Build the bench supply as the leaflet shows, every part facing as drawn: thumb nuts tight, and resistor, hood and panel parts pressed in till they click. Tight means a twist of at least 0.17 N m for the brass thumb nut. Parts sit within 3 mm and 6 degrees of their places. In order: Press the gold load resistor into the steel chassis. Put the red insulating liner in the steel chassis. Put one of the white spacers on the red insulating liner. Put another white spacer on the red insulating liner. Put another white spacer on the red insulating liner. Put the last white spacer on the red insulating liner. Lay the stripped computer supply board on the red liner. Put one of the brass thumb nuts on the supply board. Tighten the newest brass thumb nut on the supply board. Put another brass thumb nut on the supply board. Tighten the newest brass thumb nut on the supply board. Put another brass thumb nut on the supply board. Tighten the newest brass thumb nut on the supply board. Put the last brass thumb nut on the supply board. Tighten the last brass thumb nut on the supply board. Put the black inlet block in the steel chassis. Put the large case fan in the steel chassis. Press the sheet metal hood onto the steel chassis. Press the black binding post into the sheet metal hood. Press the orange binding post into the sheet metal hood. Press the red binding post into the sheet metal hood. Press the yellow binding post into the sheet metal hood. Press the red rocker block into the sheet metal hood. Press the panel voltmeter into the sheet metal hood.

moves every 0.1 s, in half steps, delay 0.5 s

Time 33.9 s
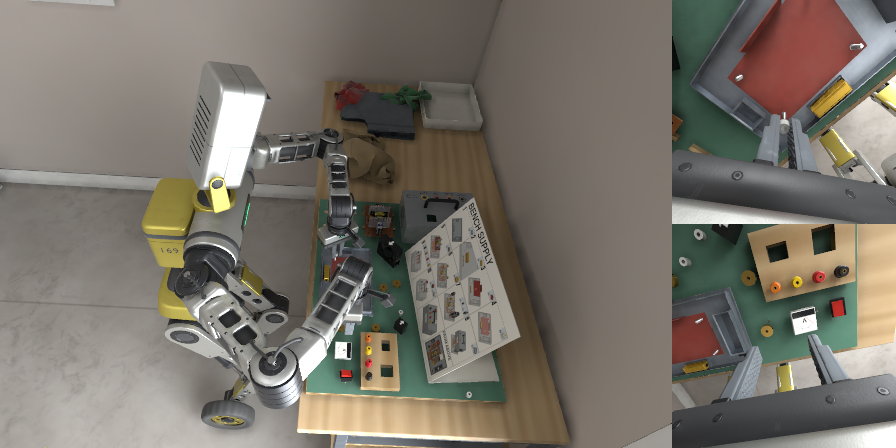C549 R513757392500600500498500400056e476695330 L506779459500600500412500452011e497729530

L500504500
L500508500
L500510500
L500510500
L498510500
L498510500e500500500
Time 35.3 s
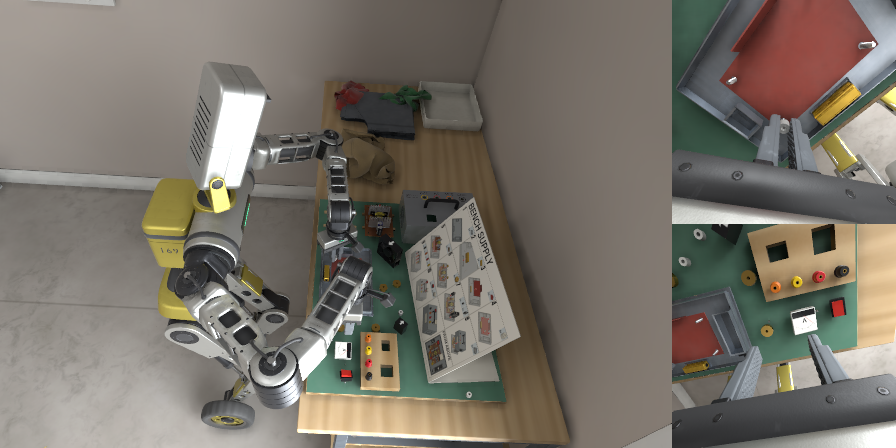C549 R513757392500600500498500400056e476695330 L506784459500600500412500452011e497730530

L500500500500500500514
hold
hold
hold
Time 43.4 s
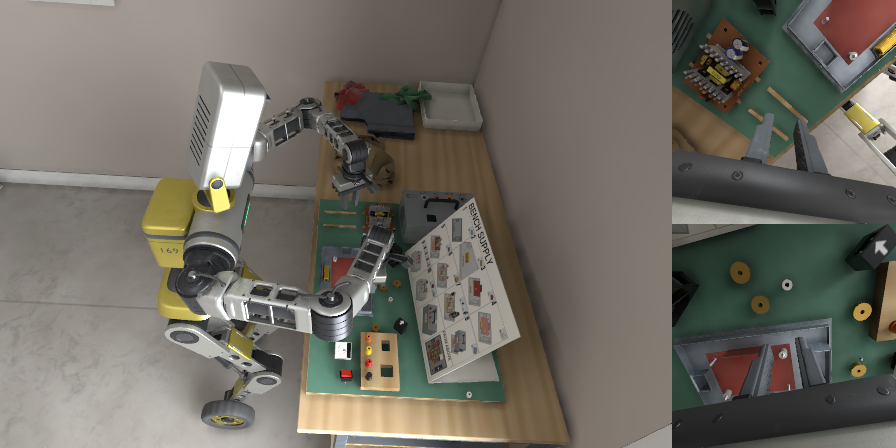C549 R536774428500600500496500400029e501703368 L515757491500600500412500452025e481717553

hold
hold
hold
R500510500
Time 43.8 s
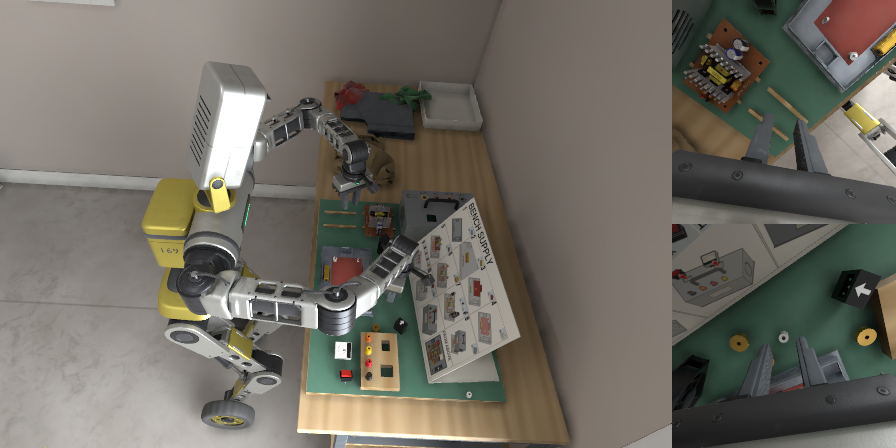C549 R547781425500600500472500404029e502709372 L516757492500600500412500452025e481717553

R498520500
R498524500
R500520500
R500512500
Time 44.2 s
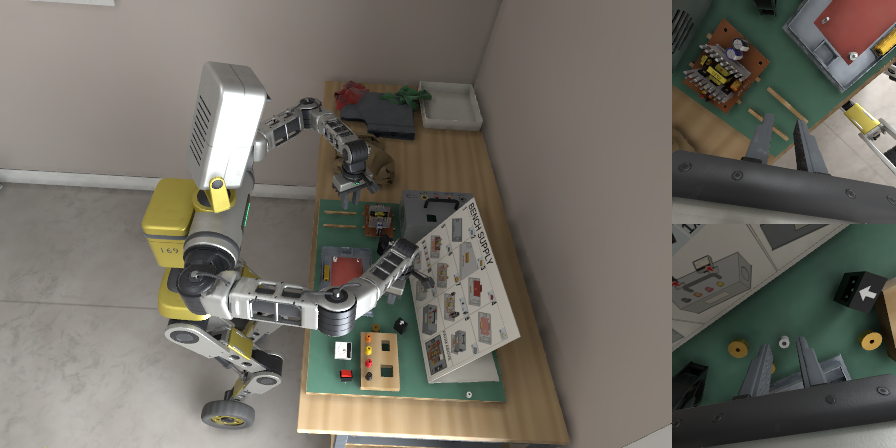C549 R547782425500600500471500404029e502709372 L516757491500600500412500452025e481717553

R500504500500498500471
hold
hold
hold
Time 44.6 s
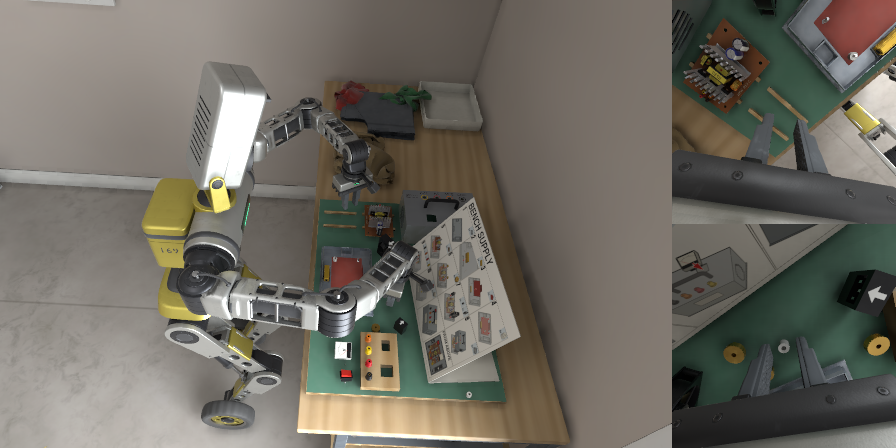C549 R547786425500600500471500404029e502711372 L515757491500600500412500452025e481717553

R500498500
R500486500
R498468502
R488440503500498500500
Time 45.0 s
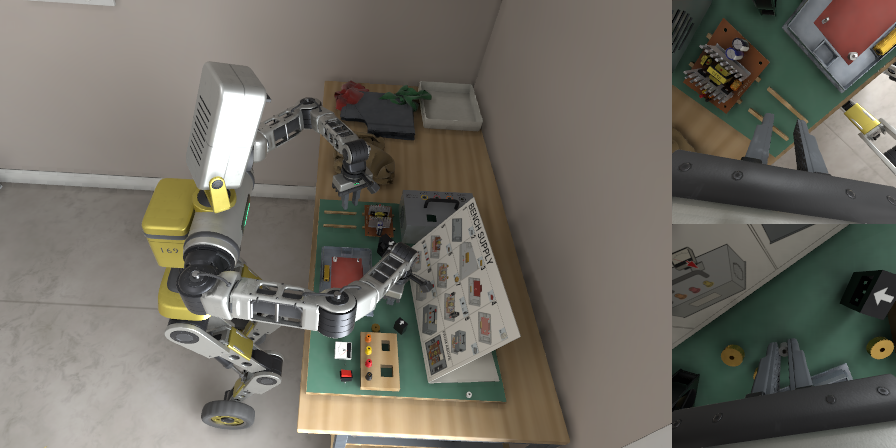C549 R547787425500600500472500404011e502711372 L516757491500600500412500452025e481717553

R469426505500496500500e492448483
R435448508500490500500
R402484513500482500500
R388508516500480502500
R386516515500480502500
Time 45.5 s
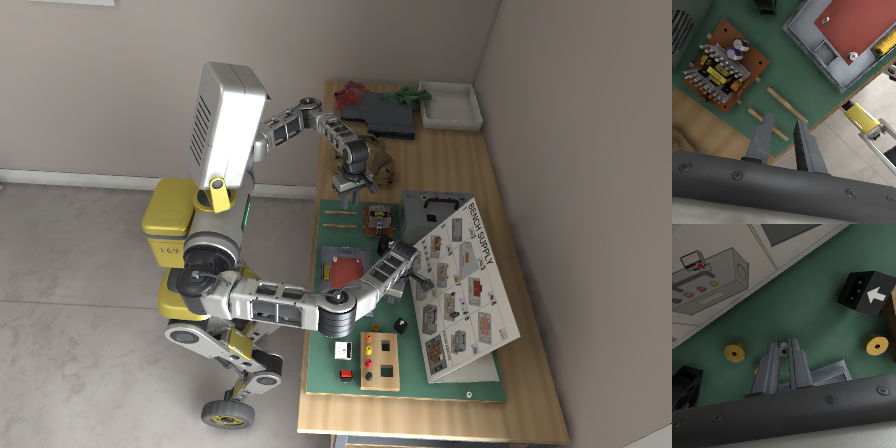C549 R546782425500600500472500404011e502708371 L516757491500600500412500452025e481717553

R390520516500480502500
R400520515500482502500
R429520511500488502500e501496506
R459516506500492500500
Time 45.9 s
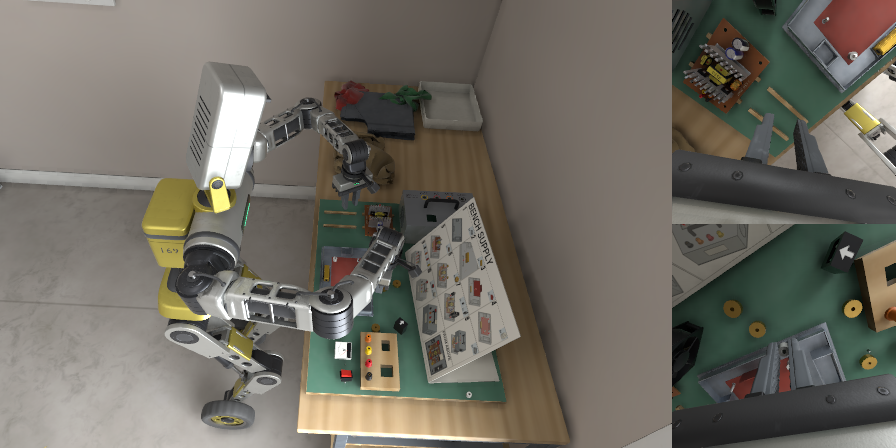C549 R531773427501600500481500402011e499700364 L515757491500600500412500452025e481717553

R484510502
hold
hold
R500500500
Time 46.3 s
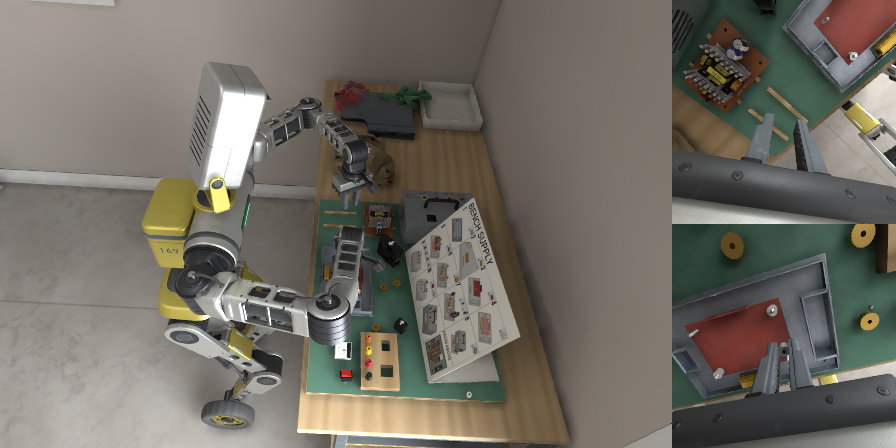C549 R508777430500600500495500400011e499700363 L515757491500600500412500452025e481717553

hold
R500502500
R500504500
R500508500
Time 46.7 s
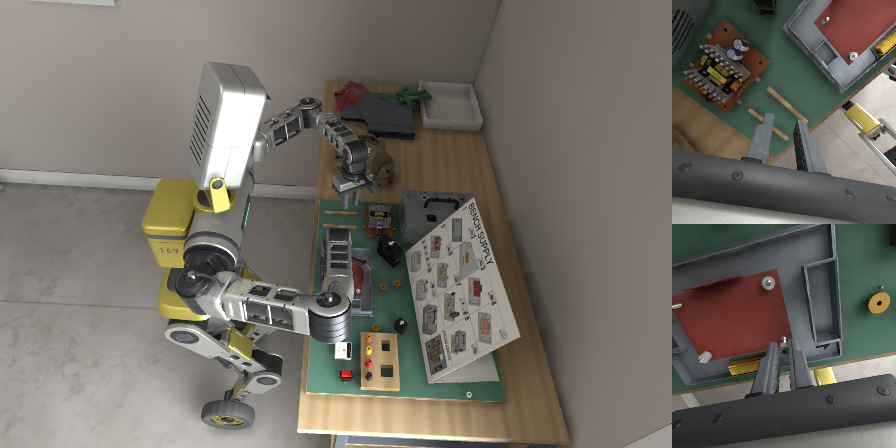C549 R505779431500600500497500400011e499700363 L515757491500600500412500452025e481717553

R500510500
R500510500
R500510500
R500510500
R500510500
R500510500
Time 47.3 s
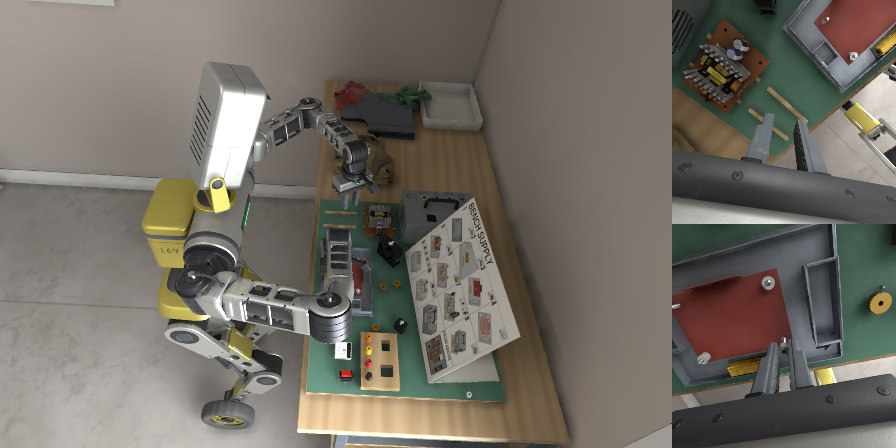C549 R505780431500600500497500400011e499700363 L515757491500600500412500452025e481717553

R500510500
R500510500
R500510500
hold
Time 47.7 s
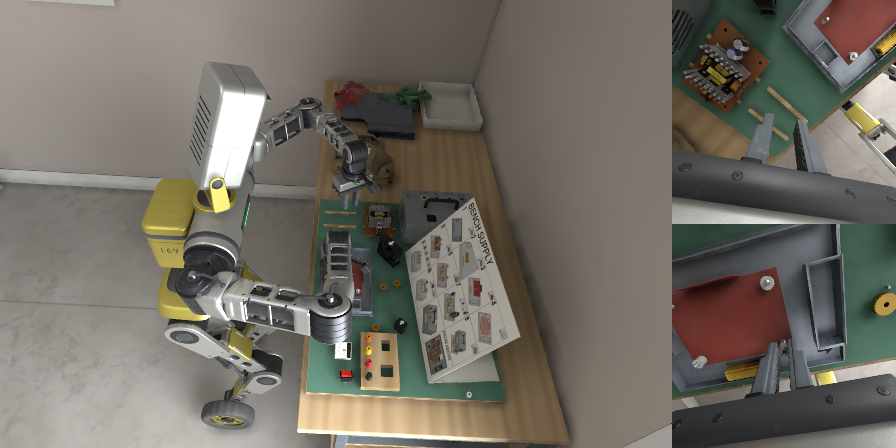C549 R505782431500600500497500400011e499702364 L516757491500600500412500452025e481717553

hold
R500502500500500500513
hold
hold
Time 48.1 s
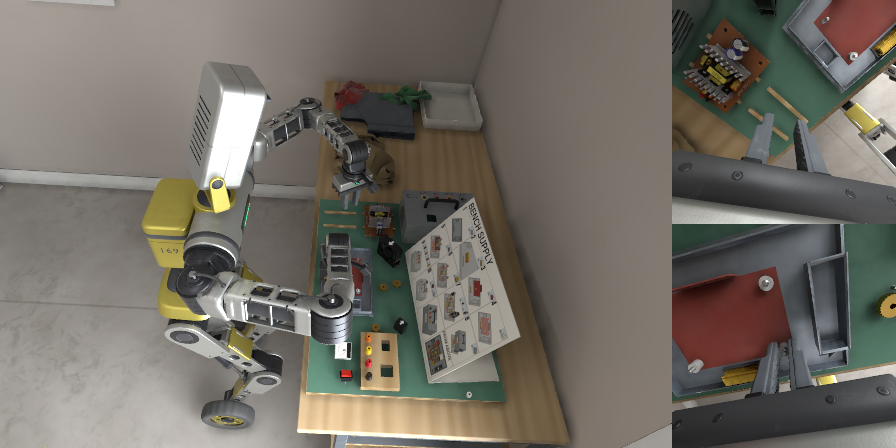C549 R505785431500600500497500400011e500703364 L516757491500600500412500452025e481717553

hold
R500496500
R500484500
R500472500
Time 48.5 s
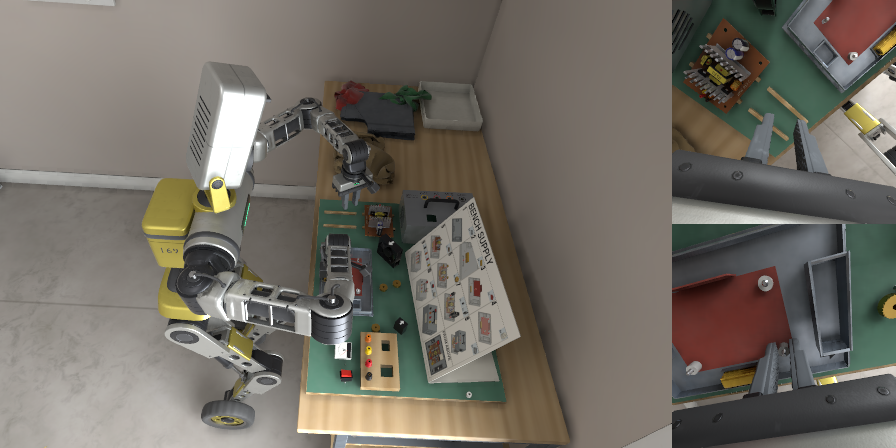C549 R505785431500600500497500400024e500703364 L516757491500600500412500452025e481717553

R500466500
R500468500
R500480500
R500494500
hold
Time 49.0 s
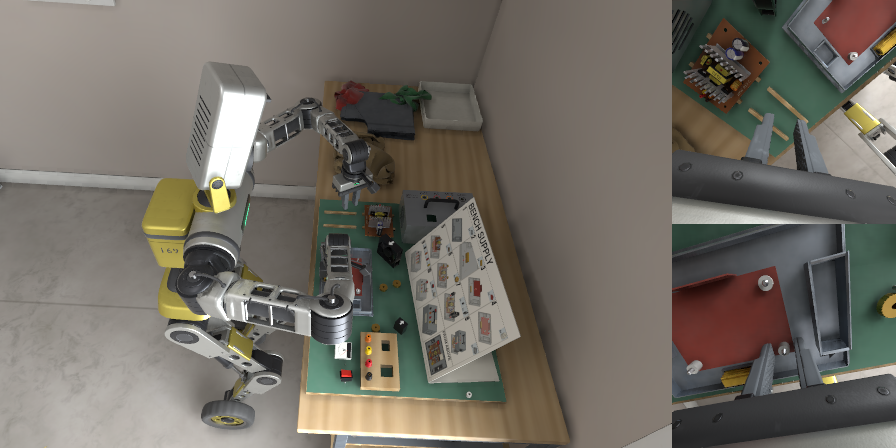C549 R505783431500600500497500400024e499701364 L516757491500600500412500452025e481717553

hold
B500500503
B500500511
B500500523
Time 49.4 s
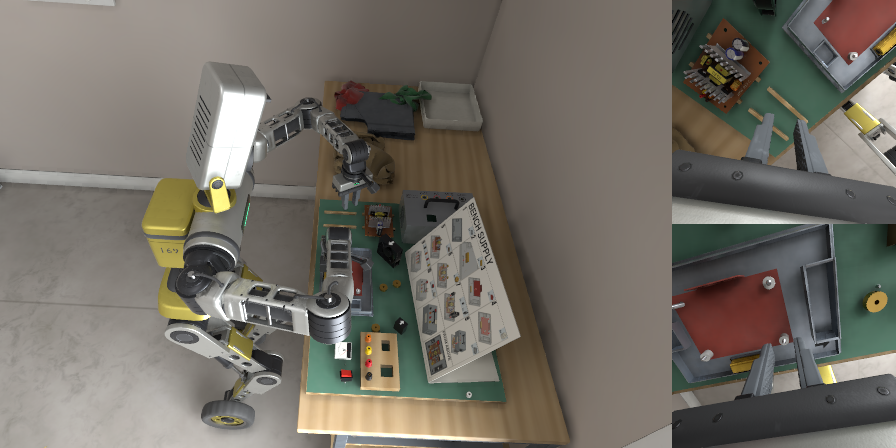C549 R505778431500600500497500400024e499699363 L516757491500600500412500452025e481717553

L500500502 B500500536
R500500502 B500500547
B500500556
L498500502 B500500564
B500500570
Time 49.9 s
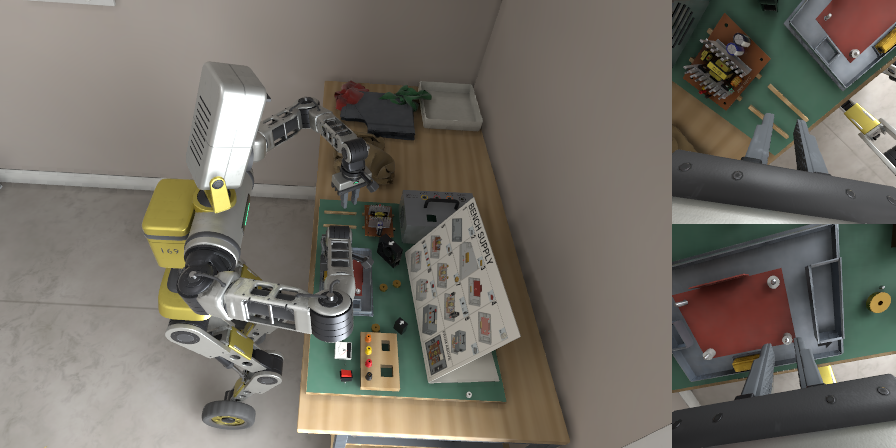C549 R505778434500600500501500400024e501699366 L514757495500600500414500449025e477717555

B500500575
B500500577
B500500578
B500500576
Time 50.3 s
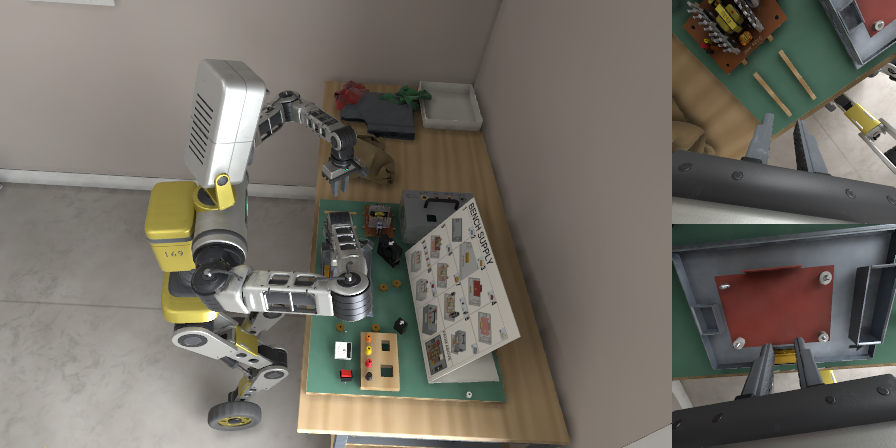C549 R505778448500600500517500401024e513699380 L504757510500600500423500436025e458717563

B500500572
B500500566
B500500558
B500500549
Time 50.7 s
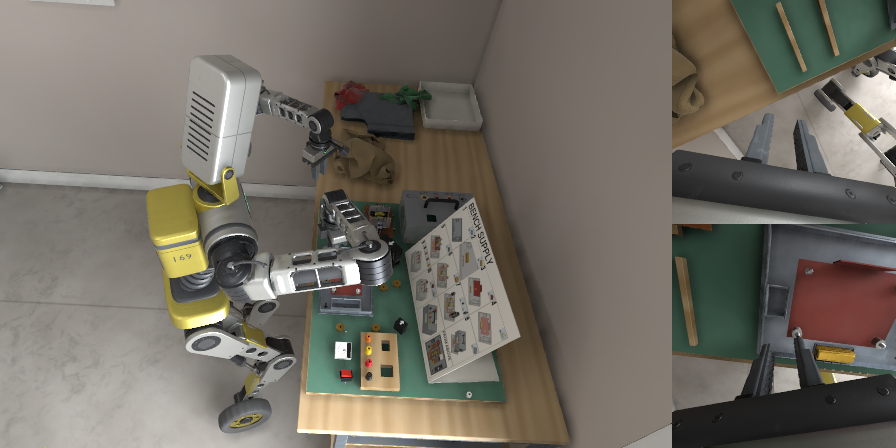C549 R502778468500600500539500408024e524699403 L486757527500600500440500420025e429717569

L502500500 B500500539
B500500528
B500500515
R502500498 L502500498
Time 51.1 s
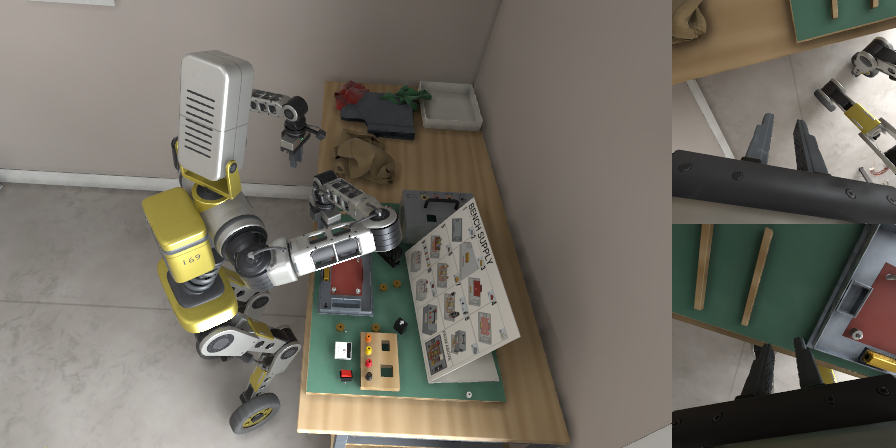C549 R495778484500600500557500418024e529699425 L467757539500600500457500410025e403717569

hold
hold
hold
R500484498
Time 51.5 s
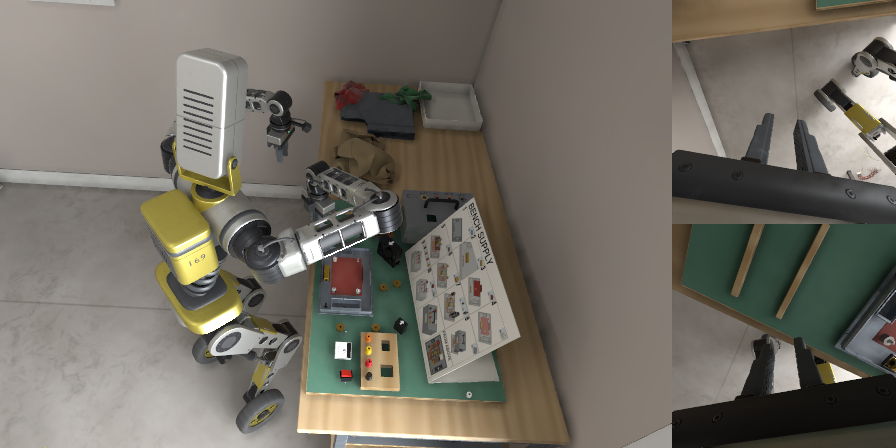C549 R490778491500600500564500423024e530699435 L458757543500600500465500406025e392717567

R505464492500504500500
R517442473498516502500
R533430451497528506500
R549442424495542508500
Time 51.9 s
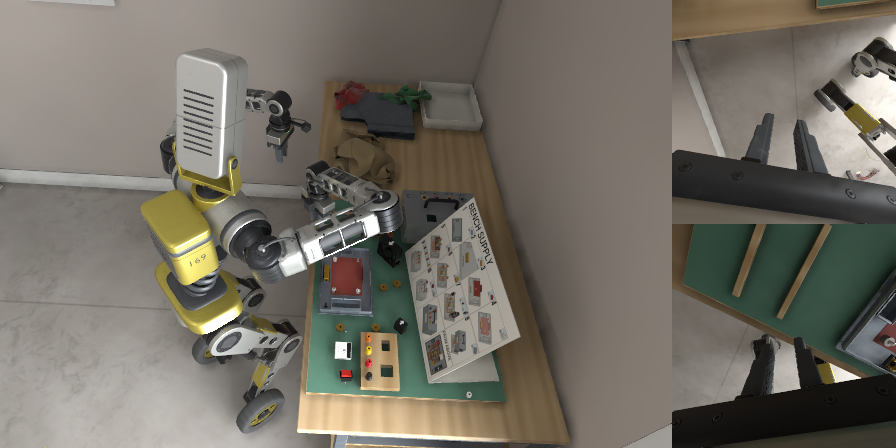C549 R491778490500600500564500423024e531699435 L459757543500600500465500406025e392717567

R561462407495552510500e516488373
R566478398495558512500
R566484396497560512500
R566486396497560512500
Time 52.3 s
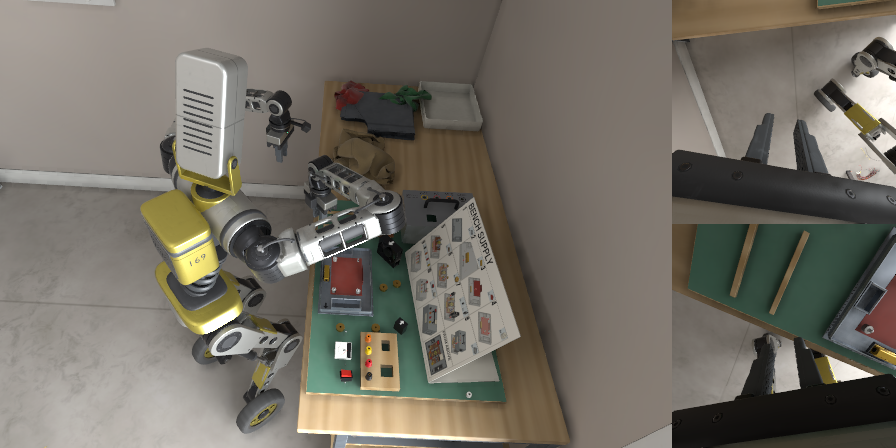C549 R494767485499600499555500416024e533694426 L459757543500600500465500406025e392717567

R568486398497560512500
R568486398499560512500
R570486398501560512503
R570486398501560510500
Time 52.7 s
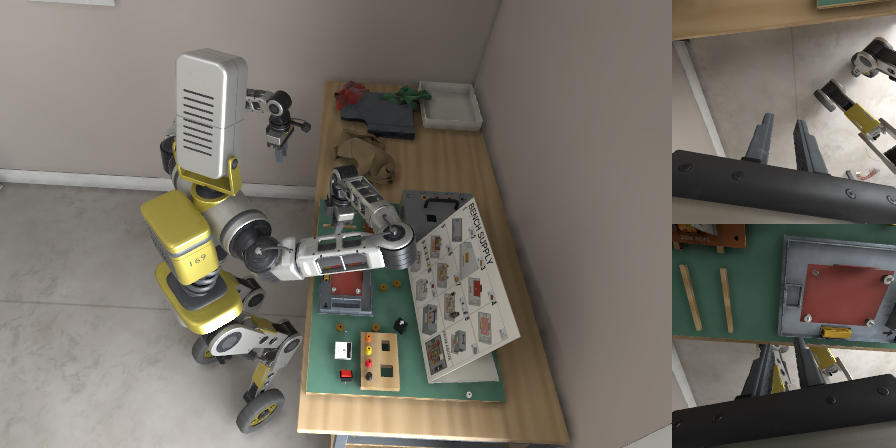C549 R508760464490600500517501401024e535695396 L459757543500600500465500406025e392717567

R570486400503558510500
R570486400505558511500
R572486400505560509500
R574486400505560509500
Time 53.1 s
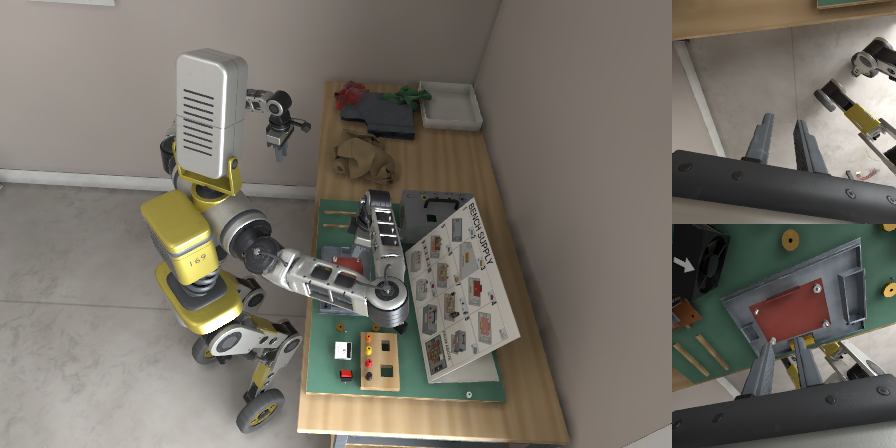C549 R523757442482598506472501404027e526704367 L459757543500600500465500406025e392717567

R574484400507560509500e453538467
R574486398507560507500e460536474
R576486399508560505500e471526483
R576486399508560505500e477518488
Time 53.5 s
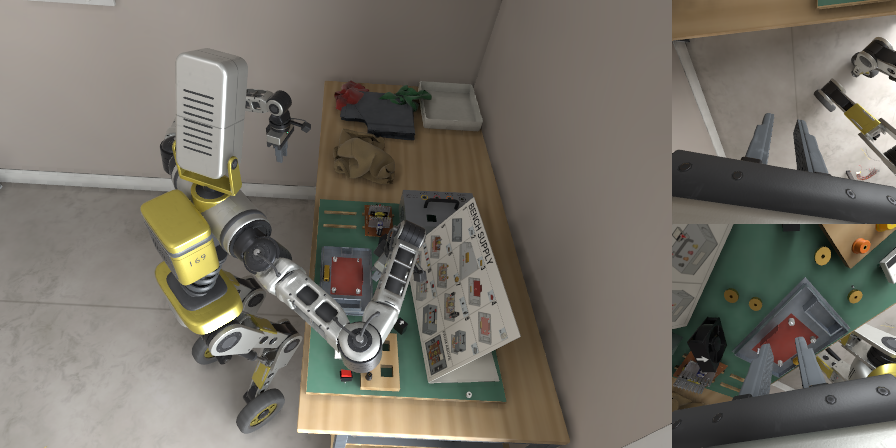C549 R537753421480596519434501425027e512714350 L459757543500600500465500406025e392717567

R578484399510560503500e487508493
R578484399510560501500e494506497
R580486397510560499500
R580486397510560499500
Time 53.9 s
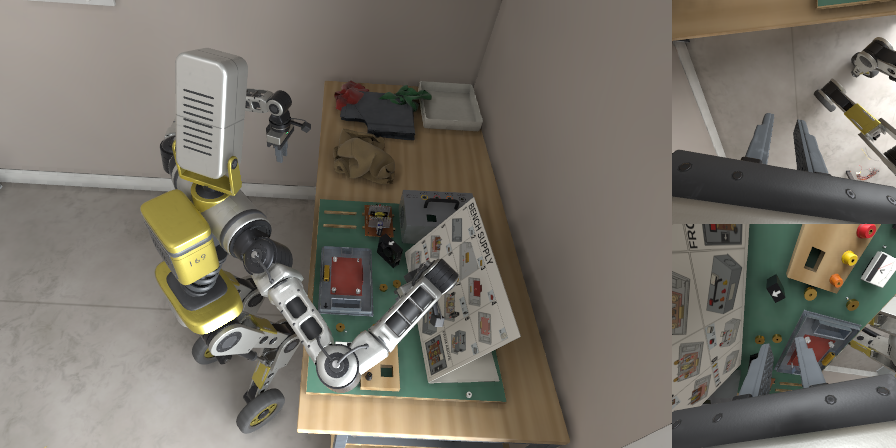C549 R553750400486593533408500460027e504721344 L459757543500600500465500406025e392717567

R580490397510560499500
R578510399508558497500
R571536408507554495500
R550576434504538496500e504506502
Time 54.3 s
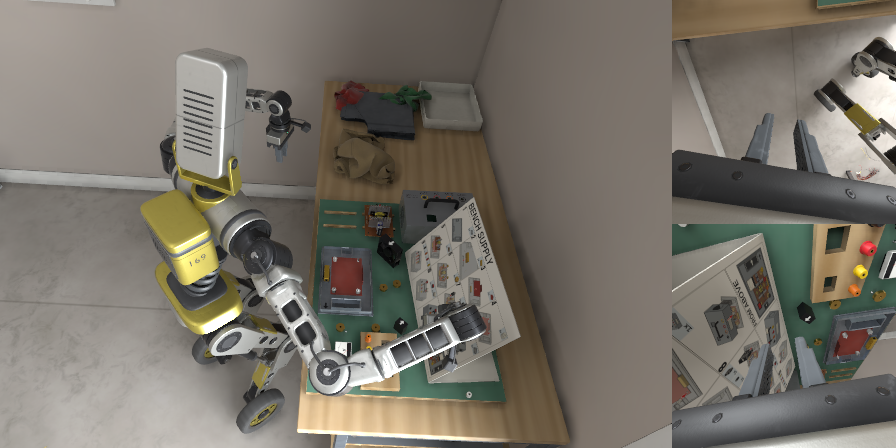C549 R570746379502590544400500503027e502723343 L459757543500600500465500406025e392717567

R530606463500522498500e494516499
R514616483498510498500e492520497
R505610492
R502584496
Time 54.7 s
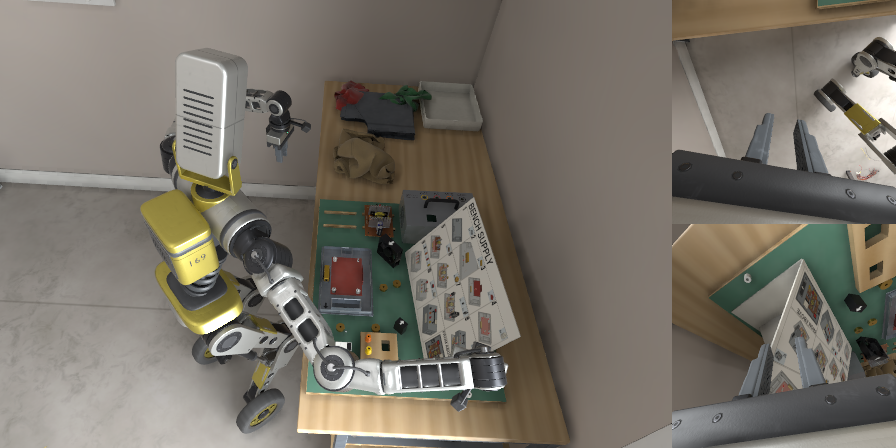C549 R585749358522586547410499544027e505720345 L459757543500600500465500406025e392717567

R502552496
R500524498
hold
hold
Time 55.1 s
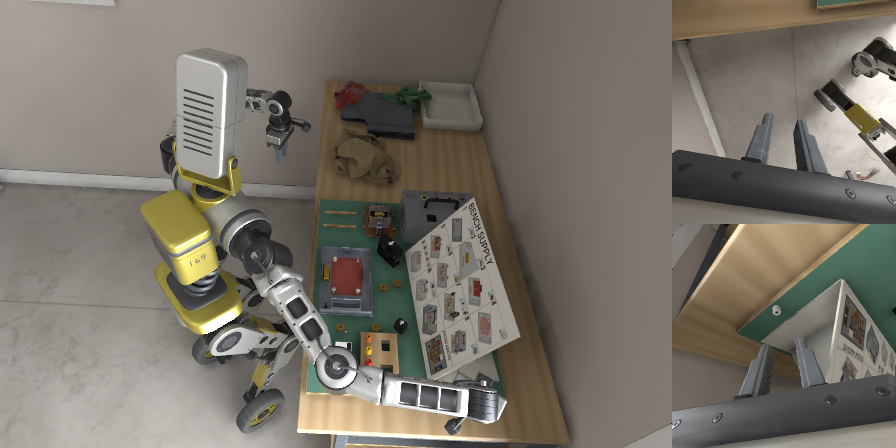C549 R589771353527585545415499552027e504723345 L459757543500600500465500406025e392717567

hold
R503508506
R509516511
R515524515
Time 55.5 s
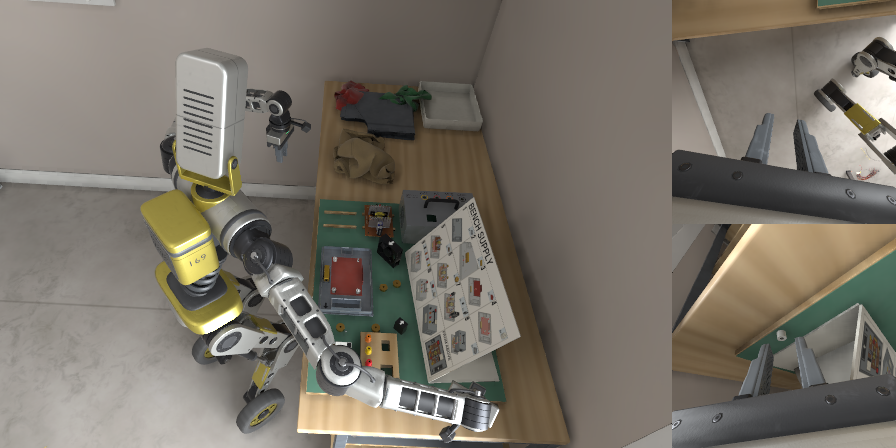C549 R589778353527585545415500552027e504723345 L459757543500600500465500406025e392717567

R516528518e527478515
R513524515e525474514
R509516509e519484514
R506508505
R502502500500500500472
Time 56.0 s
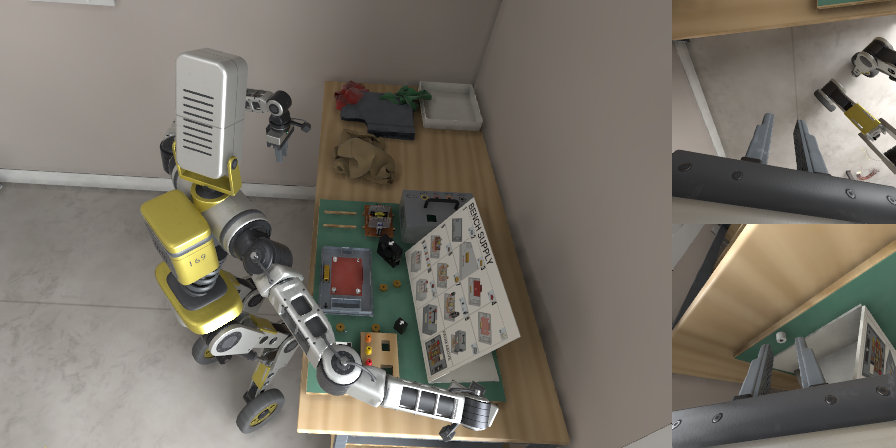C549 R590781355527585545415500552027e507722346 L459757543500600500465500406025e392717567

hold
R500500500
hold
R500498500
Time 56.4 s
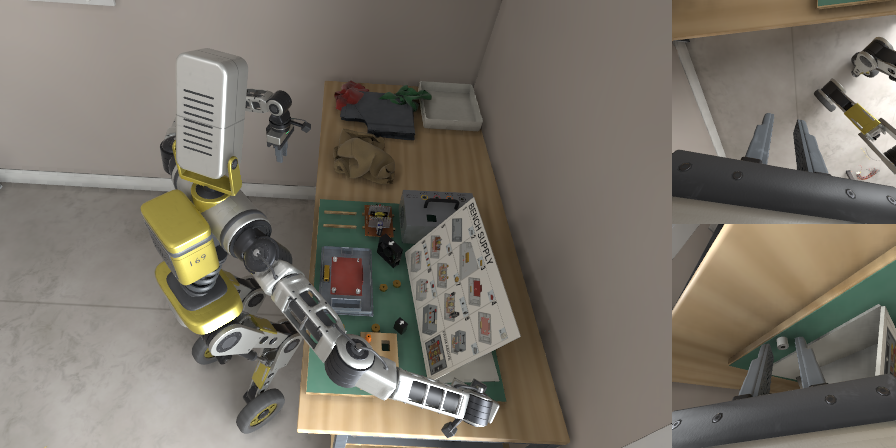C549 R593785357527585544415500552027e511718349 L459757543500600500465500406025e392717567

R493488493
R485474487
R480454480
R482436480
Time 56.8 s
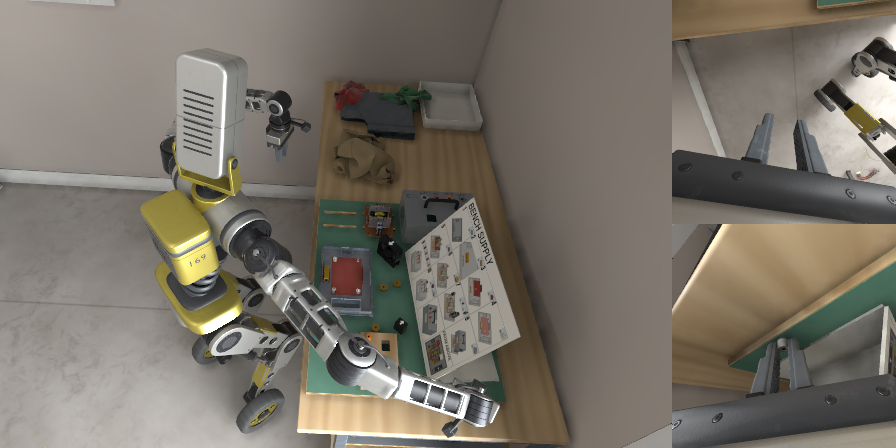C549 R593785358527585544415500552011e511718349 L459757543500600500465500406025e392717567

R487410489
R494390499
R493380511500498500500
R483386527502496500500
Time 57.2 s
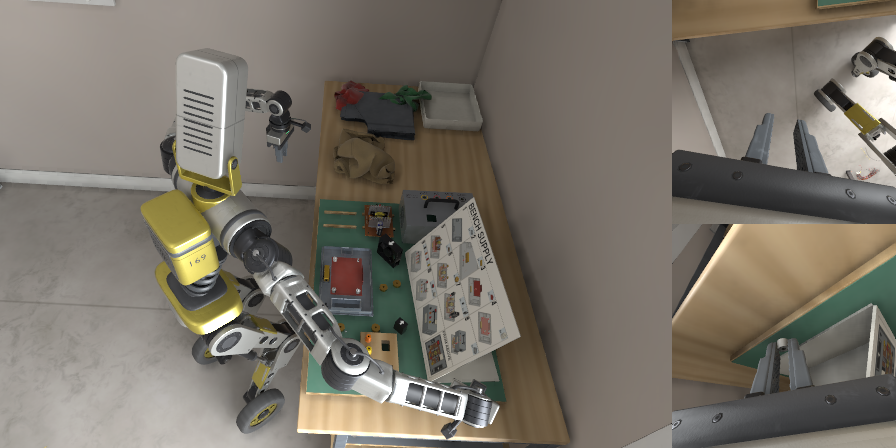C549 R591780355527585544415500552011e506720346 L459757543500600500465500406025e392717567

R466416559502492500500
R449454590500488500500e471522485
R438488607500484502500
R433508610502482502500
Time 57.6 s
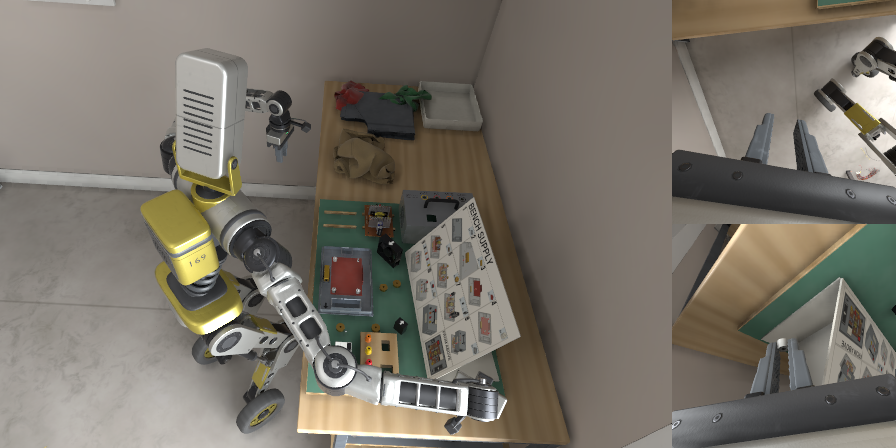C549 R588758354528585544415501552011e503719344 L459757543500600500465500406025e392717567

R433520612502482502500
R433522614502484500500e477516492
R431522614502484502500e482514494
R431520614502482502500e492506497
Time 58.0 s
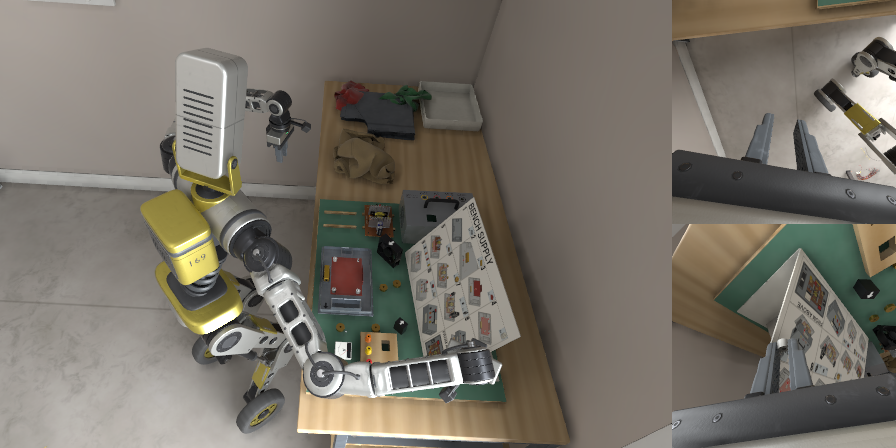C549 R579746370525585546411501546011e497723341 L459757543500600500465500406025e392717567

R431522612502482502500e502498500
R431522614502484502500e514494505
R431522614502484502500e520490506
R433520612502482502500e535482513
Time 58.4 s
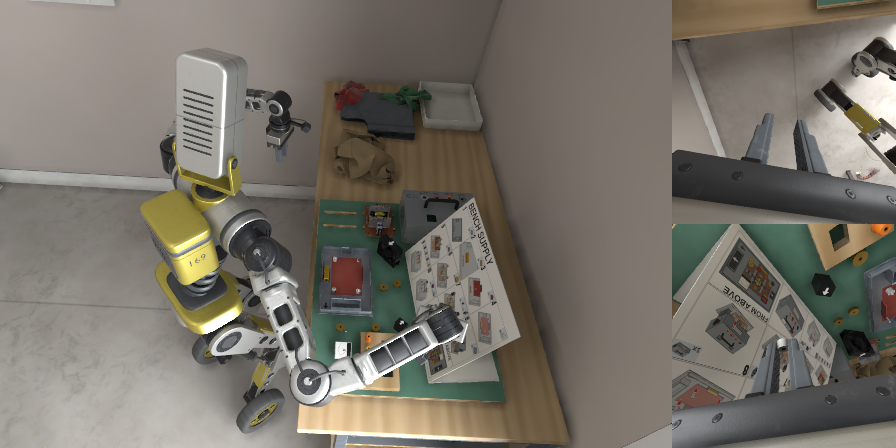C549 R564749393519586548406502535011e492726339 L459757543500600500465500406025e392717567

R431522612502482502500e545478518
R431522612502484502500
R431522610502484502500
R432526608502484502500
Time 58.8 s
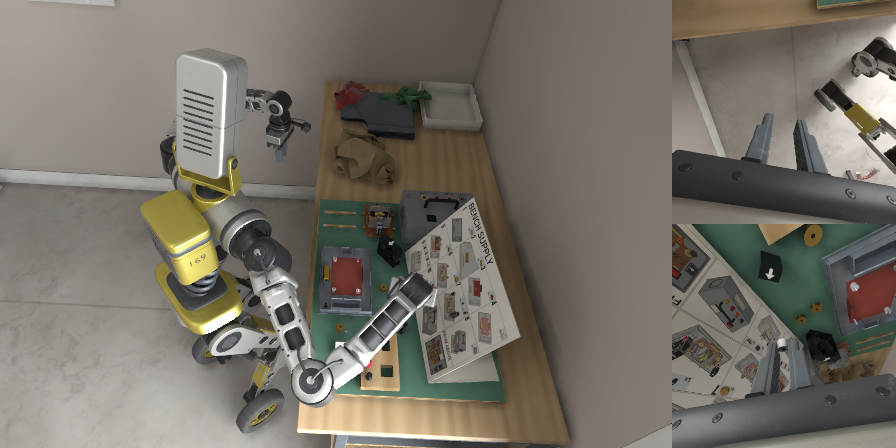C549 R550754417514586550403501524011e494724339 L459757543500600500465500406025e392717567

R439538597502486502500
R448552580502488502500
R463564557502492500500
R475570536500494500500
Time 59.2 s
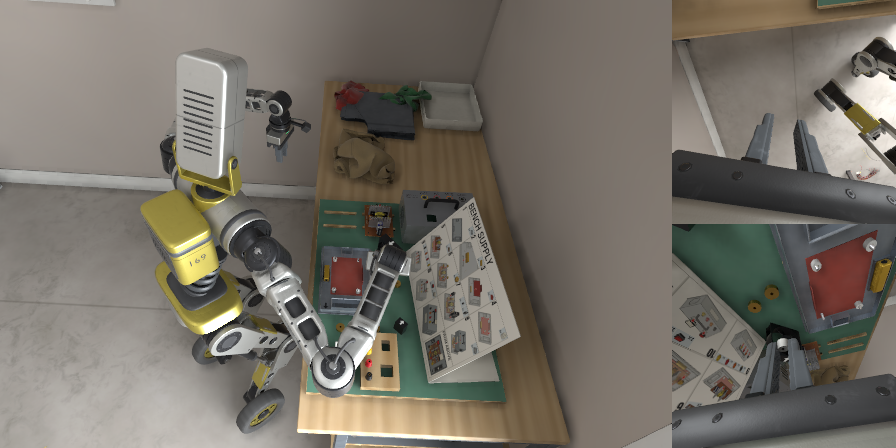C549 R536758440507586551401501513011e506718345 L459757543500600500465500406025e392717567

R486562517
R495546506
R498524500
R498508500
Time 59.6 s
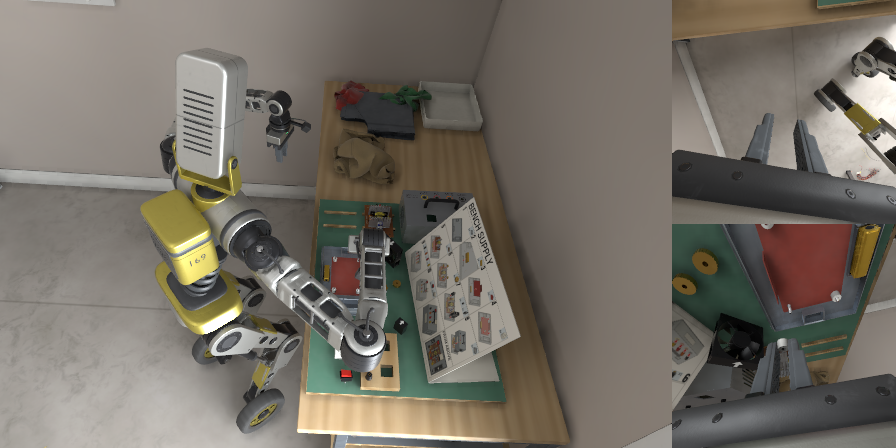C549 R526768457503585552400501504011e519712357 L459757543500600500465500406025e392717567

hold
hold
R500502500
R500504502
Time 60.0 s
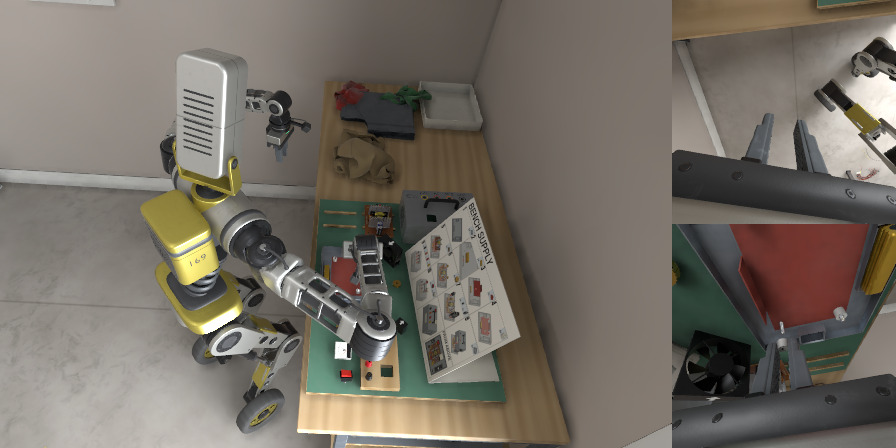C549 R524778459502585552400501503011e522713361 L459757543500600500465500406025e392717567

R500508502
R500508500e502496502
R500510500e500496502
R500510500e500498502
R500510500e500502502
